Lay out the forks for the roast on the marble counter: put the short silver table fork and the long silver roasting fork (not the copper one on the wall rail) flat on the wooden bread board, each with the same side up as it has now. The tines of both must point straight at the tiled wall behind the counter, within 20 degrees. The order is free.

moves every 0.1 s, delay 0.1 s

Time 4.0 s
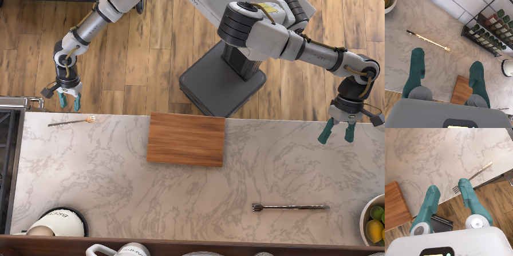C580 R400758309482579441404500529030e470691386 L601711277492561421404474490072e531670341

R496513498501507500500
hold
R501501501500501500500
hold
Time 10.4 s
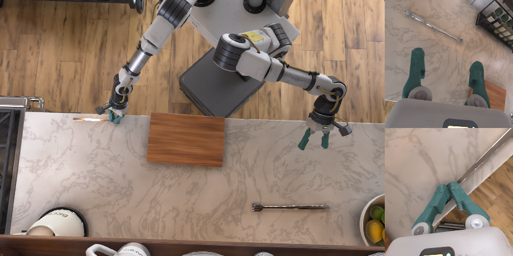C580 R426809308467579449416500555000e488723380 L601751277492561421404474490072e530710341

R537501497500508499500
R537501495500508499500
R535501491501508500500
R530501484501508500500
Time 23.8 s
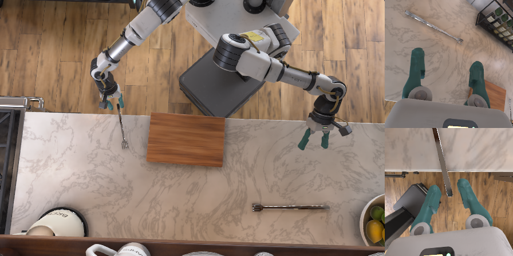C580 R427806322511589455403500478027e480722384 L601751277492561421404474490072e530710341

R500501500
R501503499
R502506498
R502509498
R501512499
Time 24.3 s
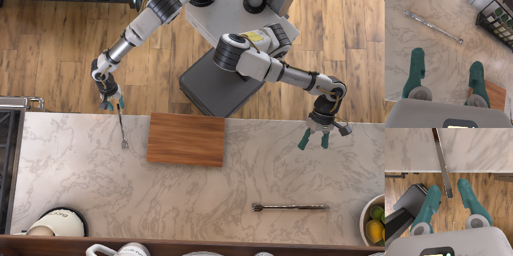C580 R428807322511589455403500478027e480723383 L601751277492561421404474490072e530710341

R500513501
R500509502
hold
R501499501
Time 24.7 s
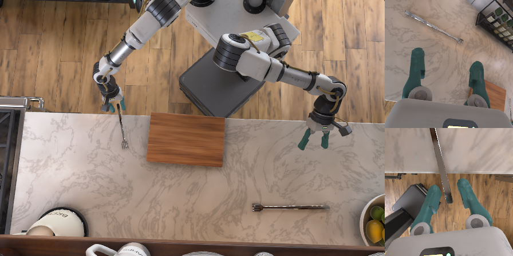C580 R428812321511589455403500477027e479726382 L601751277492561421404474490072e530710341

R501499501500500500473
hold
R500499501
hold
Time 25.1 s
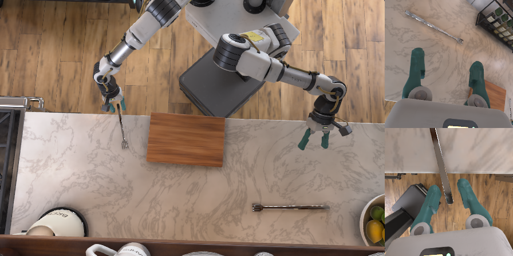C580 R428812321511589455403500478027e479726382 L601751277492561421404474490072e530710341

hold
hold
hold
hold
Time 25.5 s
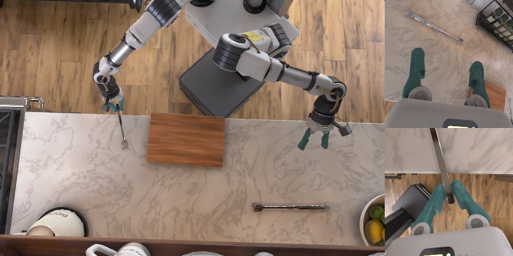C580 R428812321511589455403500478009e479726382 L601751277492561421404474490072e530710341

R502489501
R505478500
R516466498500502500500
R528463495500504500500
R539465493500506500500
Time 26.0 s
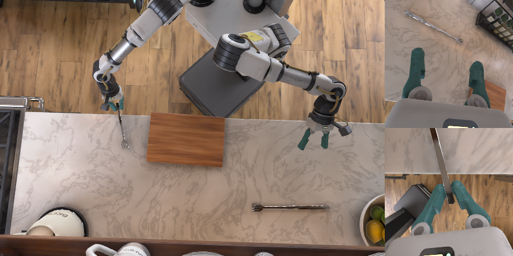C580 R430806321510589455402500478009e482721383 L601751277492561421404474490072e530710341

R545472491500506500500
R550480490500506500500
R553486490500506500500
R553491490500507500500
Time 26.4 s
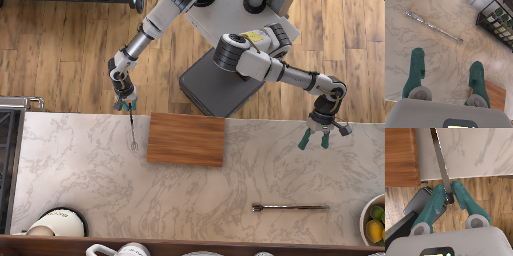C580 R446794318506589454401500486009e495710387 L601751277492561421404474490072e530710341

R553494490500506499500
R553497490500506499500
R553499490500506500500
R554502490500506500500
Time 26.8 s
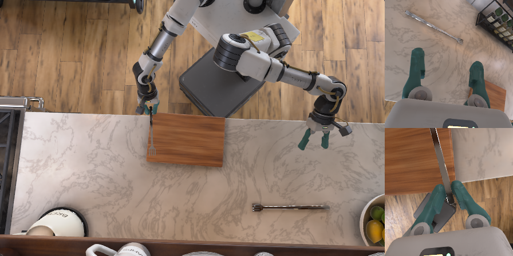C580 R466792314502589454400500495009e507704390 L601751277492561421404474490072e530710341

R551506491500506500500
R546511492500506500500
R538515494500505500500
R526517496500503499500
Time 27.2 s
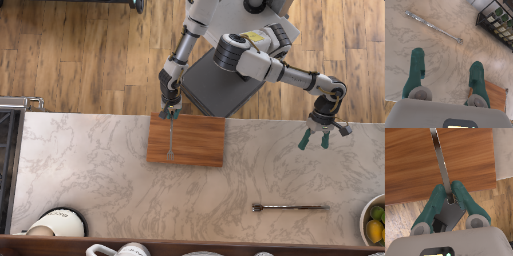C580 R486794310498589454400500503009e518704391 L601751277492561421404474490072e530710341

R514516498499502499500
R505510500
R501504501499501500500
hold
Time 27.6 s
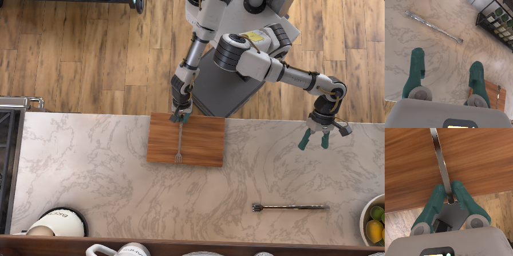C580 R493801308497589454400500507009e521706389 L601751277492561421404474490072e530710341

hold
hold
R500500502501500500500
R500502502502501500500
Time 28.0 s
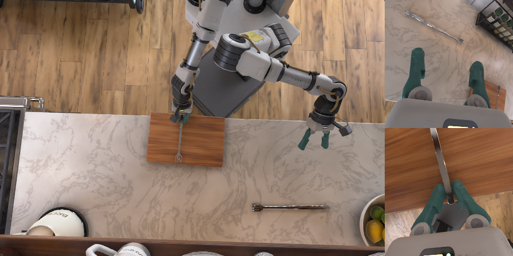C580 R493801308497589454400500507009e521706389 L601751277492561421404474490072e530710341

R500504502504501500500
R500505502504501500500
R500506502503500500500
R501506502
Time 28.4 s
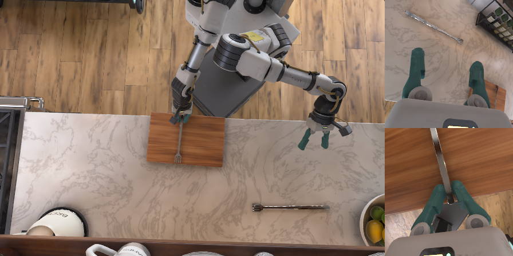C580 R493803309496591458400500509009e523708387 L601751277492561421404474490072e530710341

R500505502500500500500
R500505501
R500499502
hold
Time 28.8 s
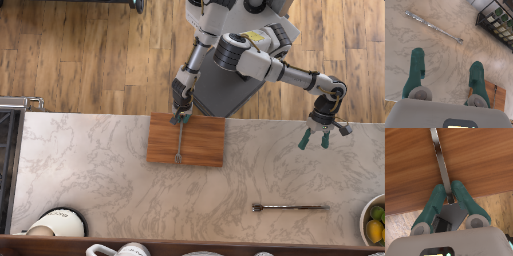C580 R493804309496591459400500509009e523709386 L601751277492561421404474490072e530710341

hold
hold
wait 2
R500499501500500500517
R500498501
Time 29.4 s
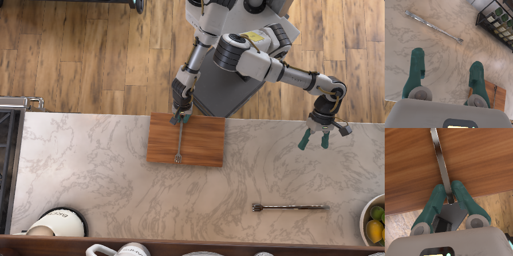C580 R493804309496591459400500509009e523709386 L601751277492561421404474490072e530710341

hold
hold
hold
hold
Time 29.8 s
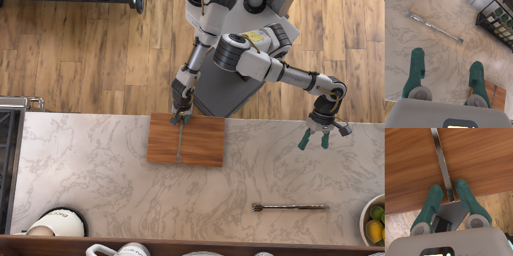C580 R493804309496591459400500509026e523709386 L601751277492561421404474490072e530710341

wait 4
R498489503 L505502493501501499460
R495478507500501500500 L510507483503503498460
R488467515500505500500 L518515471505504496460
R480464525500509500540 L523521464507505495500
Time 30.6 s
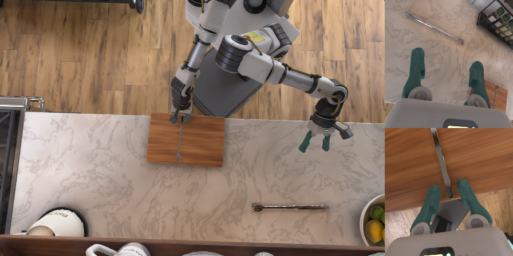C580 R492800310496591459400500509026e523707388 L602752274491562422404475491072e533709339

R473466533500511500540 L525526461507506494472
R468471538500512500540 L525528461507506494500
R465476541501513500540 L524530461507506494500
R464480543501514500532 L524531461507506494500e530528462
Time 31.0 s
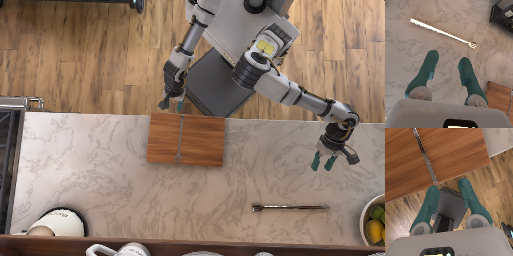C580 R483787320491591459402500521040e522699398 L612762260489570429402482497031e545711326

R463483544501514500500 L524533462507506494500e530533464
R463485544501514500500 L524535463507506494500
R463487545501514500500e497491519 L523537464507506494500
R463488545501514500500e503494513 L521539466507506494500
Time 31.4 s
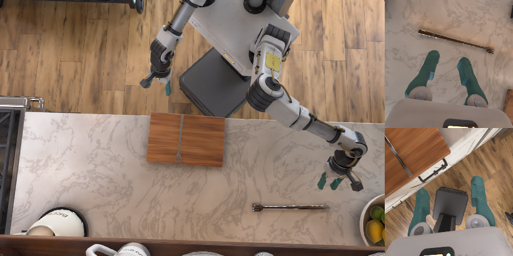C580 R469781335484591462408500538066e519693409 L621774244489578438401489504030e557722313

R463489545500513500500e506498508 L519541468507506494500
R463490544500513500500e505499505 L517543471507506494500
R466492541500512500500 L513542476507505494500
R470493536501511501500e502500499 L509539482505505495500
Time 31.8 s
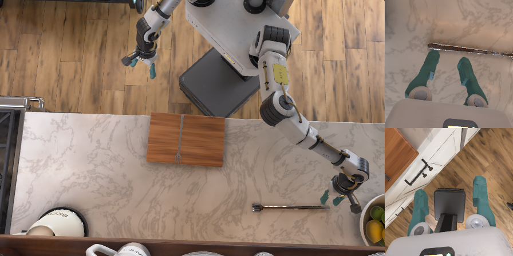C580 R455777352479591465416501554072e519691414 L628790231490585448401495511030e571736305

R476495530501509501500e504502495 L505532489504504496500
R483496522501506501500e504503494 L503523495502503497500
R490497512e502502496 L501513498501501498500
R495498506500502500500 L500505500
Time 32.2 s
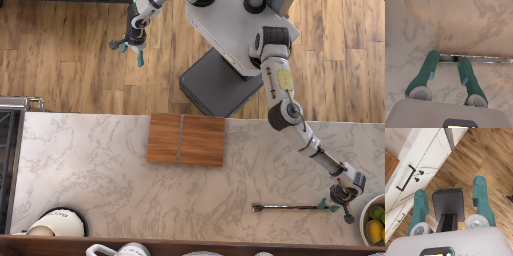C580 R446775362474591468422500563072e519691413 L631803226492588454401499517030e578746304

R499499502
L500498502500500500500
hold
L500500501500500500470
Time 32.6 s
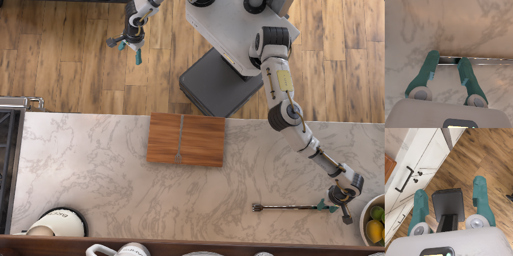C580 R444774363474591469423500564072e520691413 L631804226492589454401500517030e579747304

L499502500
L499504500
L499505499
L499505500
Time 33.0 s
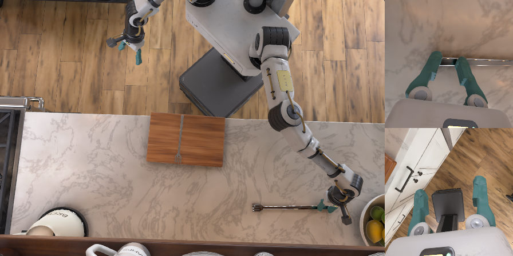C580 R444774363474591469423500564072e520691413 L631806225492589454401500517011e579748304

L499505500
L499505501
L500505501
L500499501
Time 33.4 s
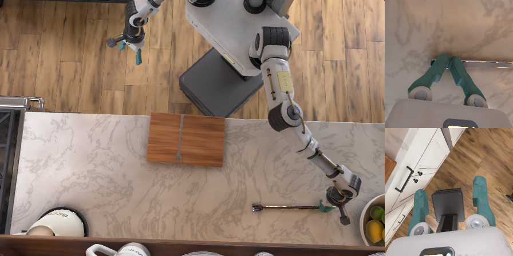C580 R444774363474591469423500564072e520691413 L630808225492589454401500517000e579749303

hold
hold
L500499502
hold
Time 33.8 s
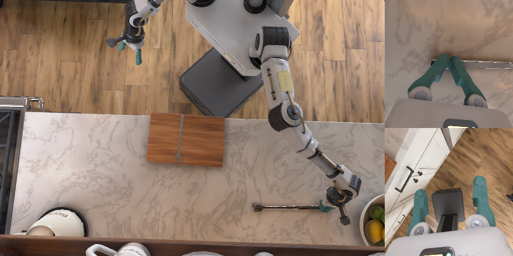C580 R444774363474591469423500564072e520691413 L630808225492589454401500517000e579749303

hold
hold
L500500502
L498501508500502500500
L497501516500504500500
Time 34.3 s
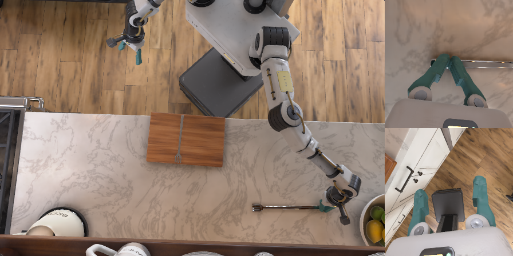C580 R444774363474591469423500564072e520691413 L630808225492589454401500517000e579749303

L494501527500508500500
L492501535501510500500
L491501539501512501500
L491501540501512501500
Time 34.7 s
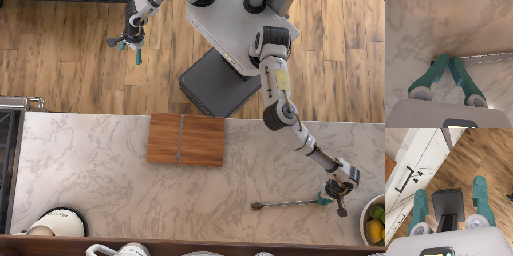C580 R444774363474591469423500564072e520691413 L629808233489588454403501525000e573745304

L492501540501512501500
L492501540501511500500
L491501539501511500500
L491501539501512500500
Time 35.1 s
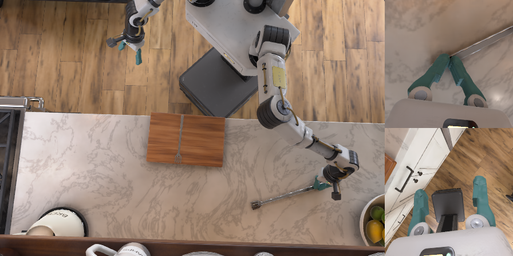C580 R444774363474591469423500564072e520691413 L625808247482588457408500539000e567740305

L492500536501511501500
L493500533501510501500
L494500526501507501500
L495499518501506500500
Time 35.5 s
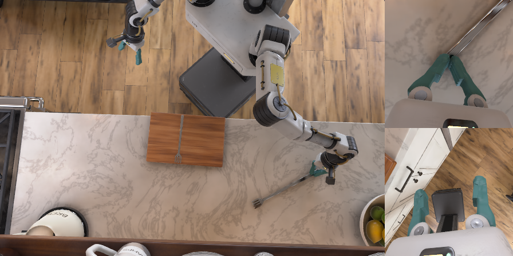C580 R444774363474591469423500564072e520691413 L622808260476588460414500551000e564736306

L493492509501505500500
L489484500501506500536
L479481491501510499500
L468483485501516499500
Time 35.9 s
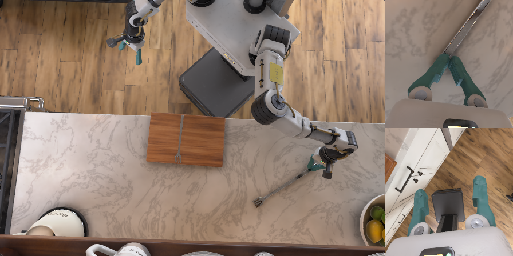C580 R444774363474591469423500564072e520691413 L619805264473589462418500557000e562734307

L460490481502519499500
L459495479502519499500e484504503
L462501481501518499500e486509501
L468503484501516499500e490509500
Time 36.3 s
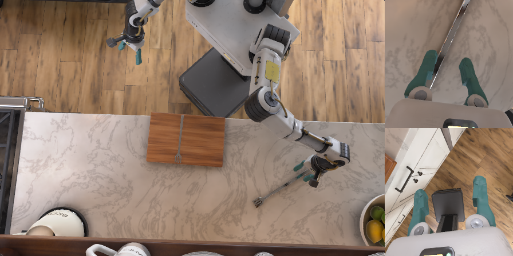C580 R444774363474591469423500564072e520691413 L608801258468590470431500572036e556733309

L476506489501512499500
L483506493500509499500
L491504497
hold
